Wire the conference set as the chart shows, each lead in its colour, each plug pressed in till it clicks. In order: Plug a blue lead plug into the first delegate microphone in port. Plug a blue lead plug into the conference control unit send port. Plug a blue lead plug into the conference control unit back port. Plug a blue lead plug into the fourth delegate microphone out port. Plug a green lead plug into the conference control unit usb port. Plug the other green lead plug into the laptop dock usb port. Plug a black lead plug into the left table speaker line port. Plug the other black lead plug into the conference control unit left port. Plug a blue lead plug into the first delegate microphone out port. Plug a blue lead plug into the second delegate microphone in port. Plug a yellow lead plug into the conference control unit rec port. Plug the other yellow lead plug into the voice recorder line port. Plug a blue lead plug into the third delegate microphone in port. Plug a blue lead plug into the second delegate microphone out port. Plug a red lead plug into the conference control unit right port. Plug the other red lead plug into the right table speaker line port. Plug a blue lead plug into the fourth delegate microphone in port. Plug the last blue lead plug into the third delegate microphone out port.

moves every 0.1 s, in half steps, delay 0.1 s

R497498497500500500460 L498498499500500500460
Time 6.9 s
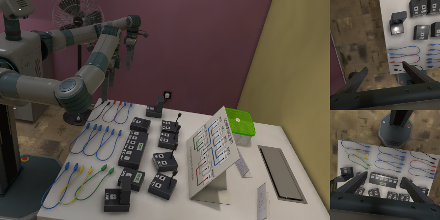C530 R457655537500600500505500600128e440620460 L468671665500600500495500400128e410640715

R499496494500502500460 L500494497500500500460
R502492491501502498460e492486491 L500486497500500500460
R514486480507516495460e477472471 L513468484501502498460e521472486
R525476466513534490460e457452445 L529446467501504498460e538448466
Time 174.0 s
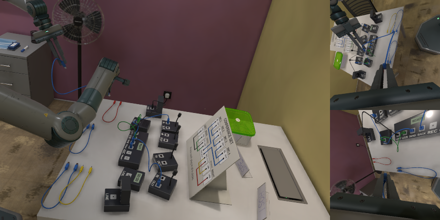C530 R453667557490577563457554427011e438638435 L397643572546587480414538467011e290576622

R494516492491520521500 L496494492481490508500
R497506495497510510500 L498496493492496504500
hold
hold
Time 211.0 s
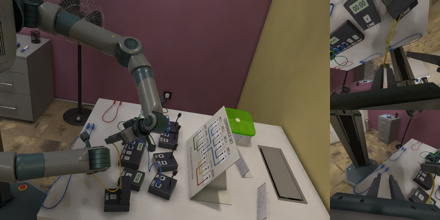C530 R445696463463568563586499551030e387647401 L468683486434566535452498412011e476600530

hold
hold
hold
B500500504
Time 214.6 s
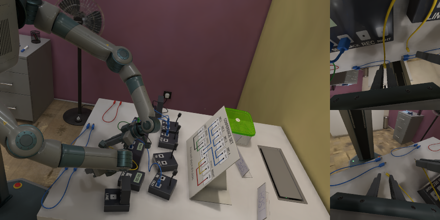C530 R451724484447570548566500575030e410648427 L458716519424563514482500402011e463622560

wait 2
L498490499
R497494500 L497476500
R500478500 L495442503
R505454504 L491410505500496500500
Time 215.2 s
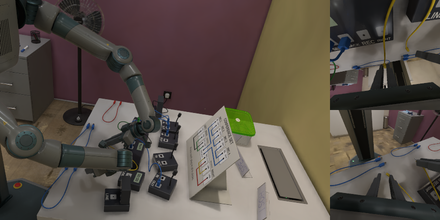C530 R451724484447570548566500575030e410648427 L459715519424563514482500402011e464621561

R513410503 L485390506500486497500e519424578
R519370502 L476390504501474496500e512422593
R521342494500496500500e528448456 L467402493501460493500
R517336483500490500500e546414447 L459416477501448493500
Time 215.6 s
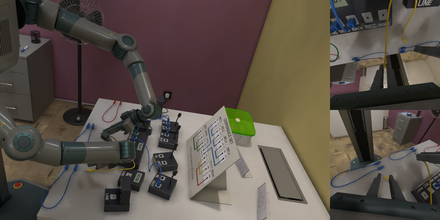C530 R453711484447570547566500575030e411646422 L457698520425565509489500401011e467609574

R505346463498466499500e565378458 L452432451499434494500
R492364440498442499500e577354478 L447448429498426496500
R482398421500424500500e571360504 L447470410498424499500
R474434409500420503500e557380515 L450490400496428502500
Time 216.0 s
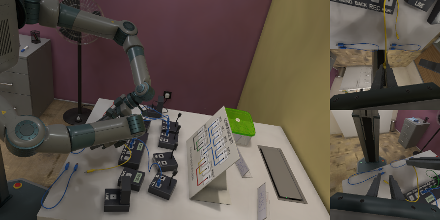C530 R455684479441572537553500585030e420628413 L449686513430569483524501403011e464599593

R468474407501428506500e537414515 L455512397495434503500
R465500410501440508500e522442510 L461526402493444505500
R472514433501462506500e513468506 L471526425495460503500
R480514458500478503500e507482503 L482520452497474503500
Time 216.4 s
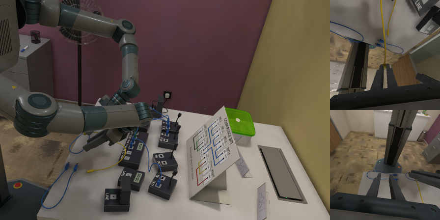C530 R450677464429570508511500599030e427610414 L441687496441568455560500420011e461602599

R488508480 L491510477
hold
R497498497500500500500
hold
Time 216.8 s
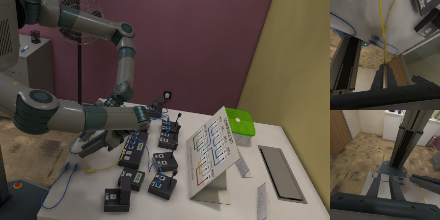C530 R448679458428569501501500600030e428608413 L439689490446566448569500428011e461604599

hold
hold
hold
hold
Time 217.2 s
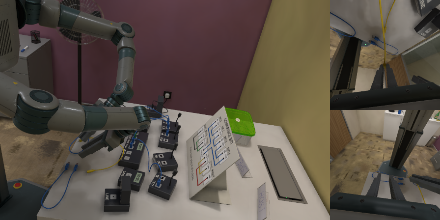C530 R448679458428569501501500600030e428608413 L439690490446566448569500428011e461604599

L497500497
hold
hold
hold
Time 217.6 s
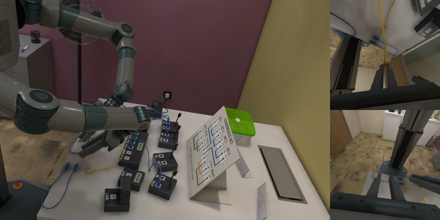C530 R448679458428569501501500600030e428608413 L439690490446566448569500427011e461605599

hold
B500501502
B502505513
R497498500 B504511530
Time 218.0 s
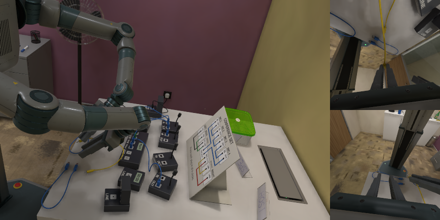C530 R448679458428569501501500600030e428608413 L439690490446566448569500428011e460605599

B507517546
B508521557
B509524564
B509524564
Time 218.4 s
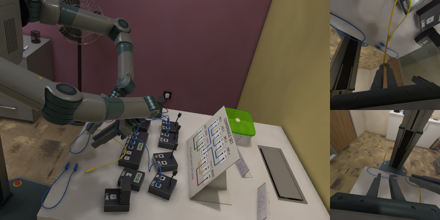C530 R457679478428569492489500599030e443608431 L444690509453566442577500437011e452604619

L496496499498500499500 B508521557
B506516545
B504510529
hold
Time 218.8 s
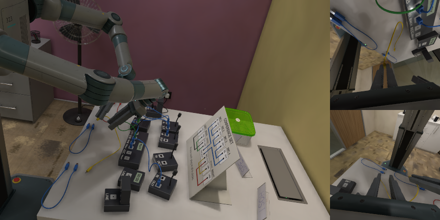C530 R466679509430569480472500596030e459608459 L448690537463566434587499451011e437605646

hold
hold
hold
hold
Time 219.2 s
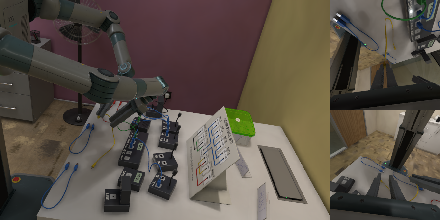C530 R466679511431569479471500596030e461608462 L448690539465566434588499452011e435605649

hold
hold
hold
hold
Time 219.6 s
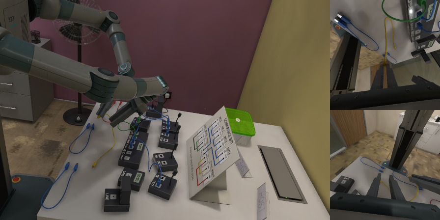C530 R466679512431569479471500596030e461608462 L448690540465566434588499452011e435605649

L497498497
hold
hold
hold
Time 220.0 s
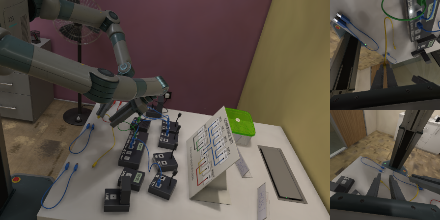C530 R466679512431569479471500596030e461608462 L448690539465566434588499452011e435605649

R496502492 L499502492500498500500
R495510483500498500500e502496501 L500508482500494500500
R492534465e500498490 L498526462499486502500
R491558451500498500500 L499544445496480502500
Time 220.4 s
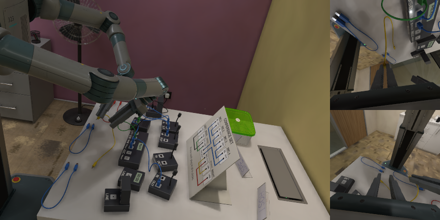C530 R466680510431569478470500595030e461608462 L448691538466566433589499454011e435605649

R487588443 L498562436496478502500
R486610445 L499572438496480502500
R487622453 L499570450497486500500
R488628464 L499566463
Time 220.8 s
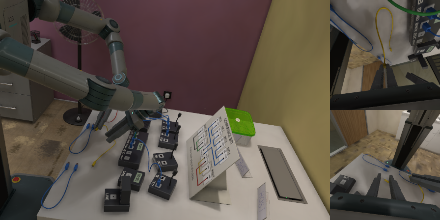C530 R464696501431569478470500595030e459613458 L448702527473563428594500465011e436614643

R491622477 L499556476500494500500
R493610487 L497546485
R496586492 L499532492e501522483
R498562496 L498520496e503512487
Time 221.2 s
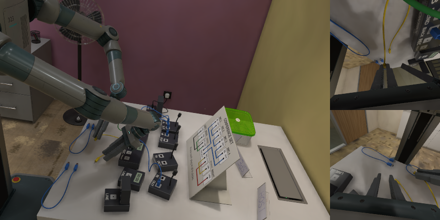C530 R463718497430568478470500595030e454626464 L448712523475563426595500468011e436623638

R500534497 Le502506491
L498502499
R498502499
hold
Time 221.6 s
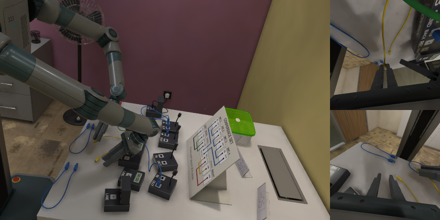C530 R463724497431569478470500595030e451631471 L448714523475563426595500468011e436624637

hold
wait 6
R495496496
hold
hold
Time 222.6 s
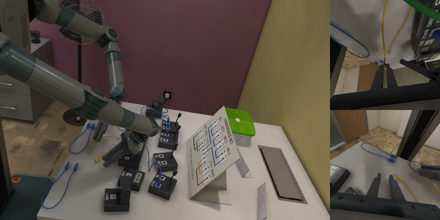C530 R463724497431569478469500595030e451631470 L448714523475563426595500468011e436624637

hold
R496492499
R494484498
R491464495
R485442493 L497498497
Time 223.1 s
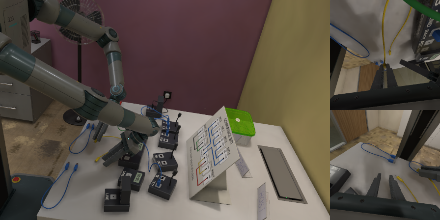C530 R463723497431569478469500595030e451631469 L448714523475563426595500468011e436624637

R473416489 L494496495
R463394485 L488494493
R451378478e524428398 L479488488
R442370473500500503500e518424401 L469486485
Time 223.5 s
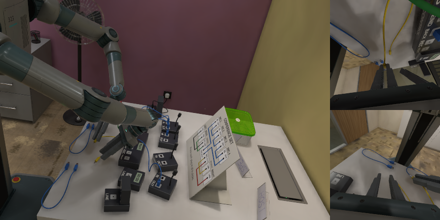C530 R459711495432570478469500595030e455622454 L447714523475563426595500468011e436624637

R435368465500496503500 L459482477
R429370460500494503500 L449482471
R424374451500490503500 L440482459
R419384442500486503500e496420422 L434486449
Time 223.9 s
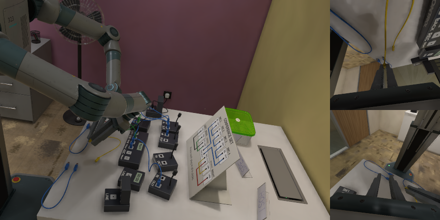C530 R449688490433570476467500594030e458608436 L441711519475563427595500468011e438621636

R415404423500480503500e496412432 L429496429
R420432409499472504500 L436506414
R440492400499468504500 L465520410
R466550403499468504500 L499528416
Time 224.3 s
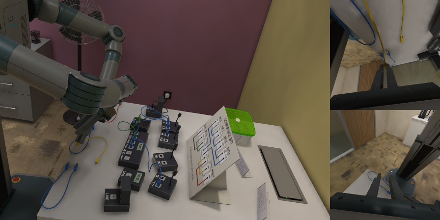C530 R435671478436570469456500590030e457594422 L430711508475563426595500468011e447617625

R489590424499476504500 L522528441
R505596453497484503500 L526518465500498500500
R508574478e497540513 L521508486
R505546491 L511502496
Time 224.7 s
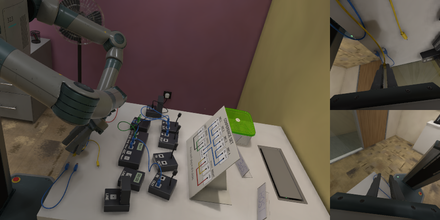C530 R432682463440569459443499582030e453601417 L431715496475563427595501468011e450621613

hold
R498506499
hold
hold
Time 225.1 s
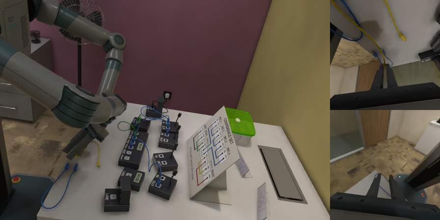C530 R432688462440568457442500581030e453603418 L433716495475563426595500468011e449623613

hold
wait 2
R499500504 L497496500
hold
hold
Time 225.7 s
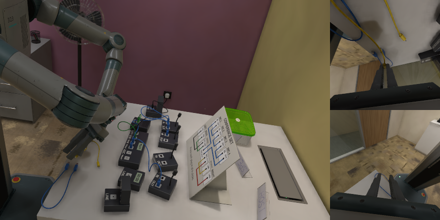C530 R432689463441568457442500581030e453603418 L433716495475563426595500469011e449623613

hold
L497498500
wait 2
B500500507
B501500519
B502499532
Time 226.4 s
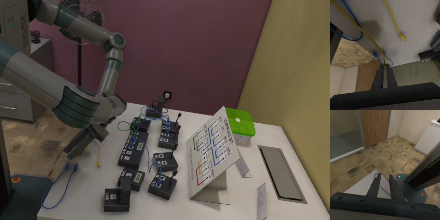C530 R433689463441568457441500581030e454604419 L433716496476563426595501469011e449622614

B503499544
B503499555
B503499564
B504499571
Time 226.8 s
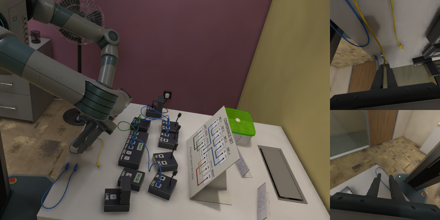C530 R440689475447568450432500573030e467604434 L437716507485563424598501481011e437622626

B504499575
B504498576
L497498500 B504498575
B504499572
